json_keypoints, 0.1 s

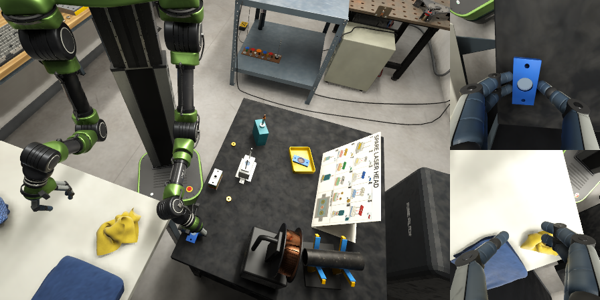R 481 -303 209, 0 0 -100, -62 79 0, 53, tips 0 -35 145, 12 34 147, -12 34 147. L 613 166 17, 0 0 -100, 46 89 0, 39, tips 0 29 146, 12 -28 147, -12 -28 147. Base. Camera 897 217 1054, -55 12 -83, 16 99 4
{"right": {"points": [481.4, -302.7, 328.5, 503.7, -331.6, 208.6, 458.8, -274.4, 208.5], "thumb": [0.0, -35.4, 145.4], "index": [11.5, 34.3, 146.6], "middle": [-11.5, 34.3, 146.7]}, "left": {"points": [612.9, 166.3, 136.8, 626.6, 192.3, 16.8, 599.3, 139.9, 16.8], "thumb": [0.0, 28.6, 145.5], "index": [11.5, -27.6, 146.6], "middle": [-11.5, -27.6, 146.6]}, "base": [0.0, 0.0, 0.000]}

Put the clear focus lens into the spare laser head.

{"right": {"points": [481.6, -302.4, 328.6, 503.8, -331.3, 208.6, 458.9, -274.2, 208.6], "thumb": [0.0, -35.7, 145.4], "index": [11.5, 34.6, 146.6], "middle": [-11.5, 34.7, 146.8]}, "left": {"points": [612.6, 166.4, 135.2, 622.1, 184.4, 15.2, 603.0, 147.9, 15.3], "thumb": [0.0, 16.5, 142.3], "index": [11.5, -18.7, 144.8], "middle": [-11.5, -18.2, 144.8]}, "base": [0.0, 0.0, -0.001]}
